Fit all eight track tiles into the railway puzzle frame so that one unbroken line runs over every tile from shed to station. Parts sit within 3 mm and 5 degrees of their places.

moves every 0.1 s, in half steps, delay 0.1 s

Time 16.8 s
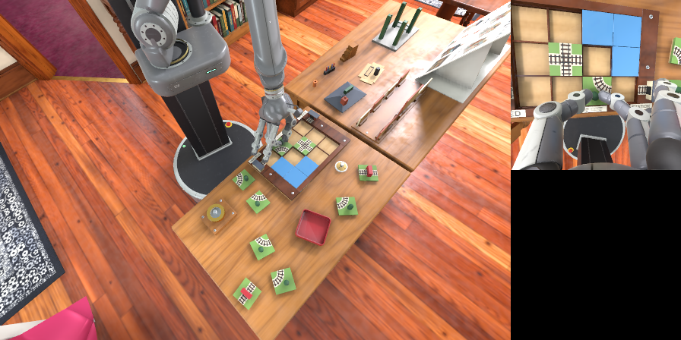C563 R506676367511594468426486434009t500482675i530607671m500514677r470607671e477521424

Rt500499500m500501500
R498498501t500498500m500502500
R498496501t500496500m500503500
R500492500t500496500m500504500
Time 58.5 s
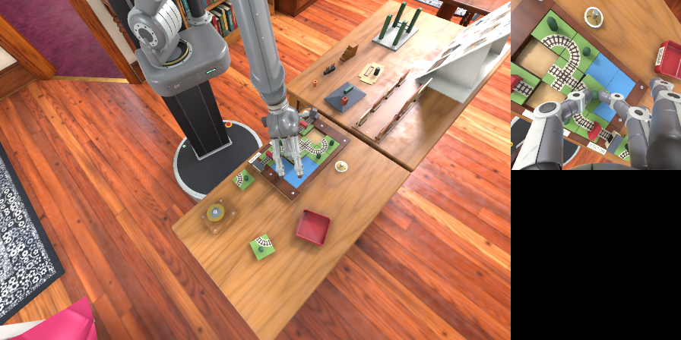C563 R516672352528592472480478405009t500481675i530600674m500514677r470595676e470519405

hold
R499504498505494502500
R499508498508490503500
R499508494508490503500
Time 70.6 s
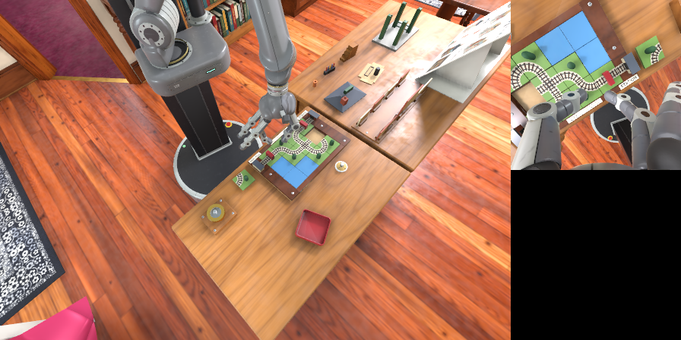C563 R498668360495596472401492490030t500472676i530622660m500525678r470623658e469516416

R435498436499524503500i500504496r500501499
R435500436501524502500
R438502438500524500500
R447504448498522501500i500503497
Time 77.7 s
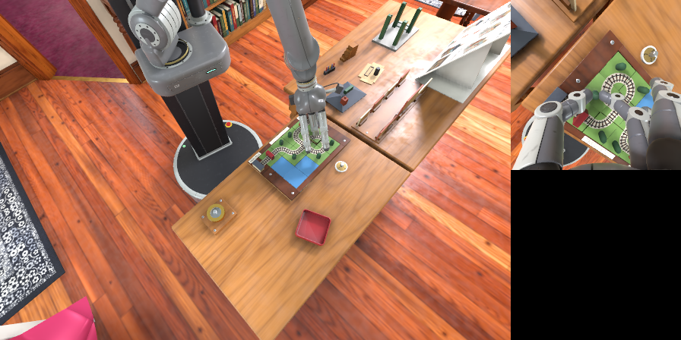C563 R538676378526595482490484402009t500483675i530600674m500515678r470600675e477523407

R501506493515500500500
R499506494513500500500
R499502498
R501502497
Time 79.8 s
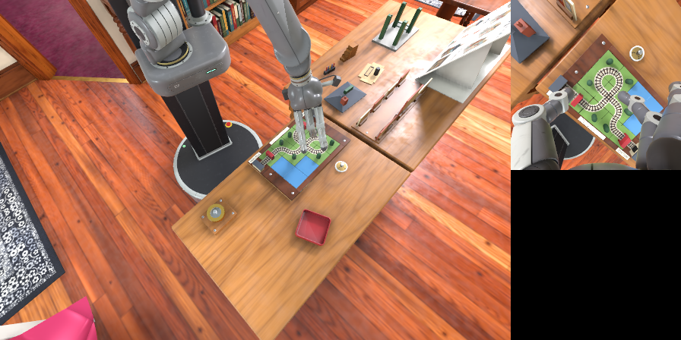C563 R530658373530595490494492401082t500447676i530623658m500552678r470624658e451511394

R459450479498494496500i500501499r500502498
R472458487499496498500
R485470492500496500500
R496480495
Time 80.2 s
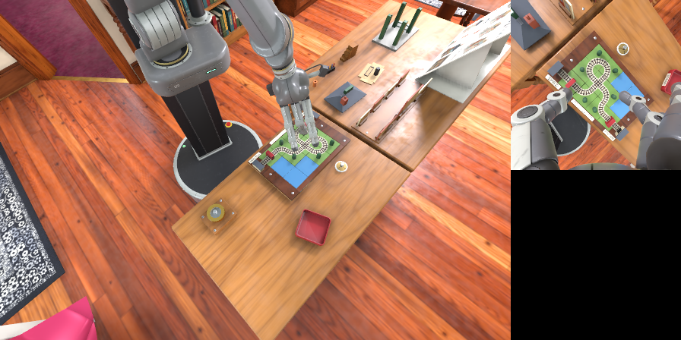C563 R522647369533594490497490401084t500446676i530624657m500553678r470622659e439506396

R501488497
R500494500
R500498500
hold
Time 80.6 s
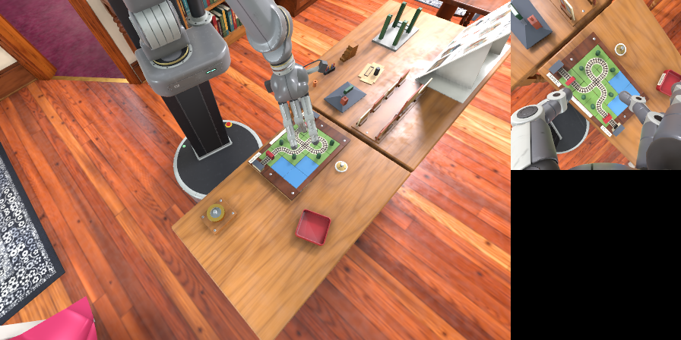C563 R522645369533594490498490400084t500446676i530624657m500553678r470622659e437506397

hold
hold
hold
hold
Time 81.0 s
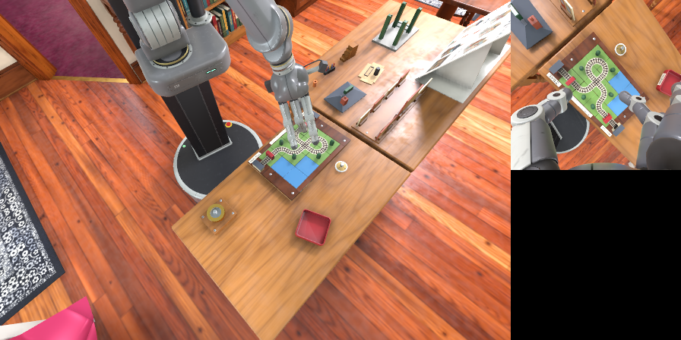C563 R522645369532594490498490400084t500446676i530624657m500553678r470622659e437506397

hold
hold
hold
hold
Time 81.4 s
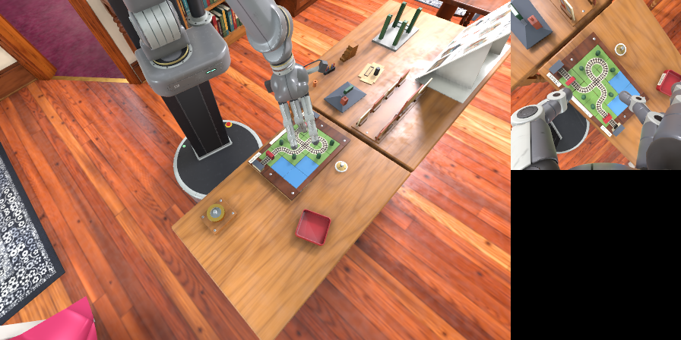C563 R522645369532594490498490400084t500446676i530624657m500553678r470622659e437506397

done
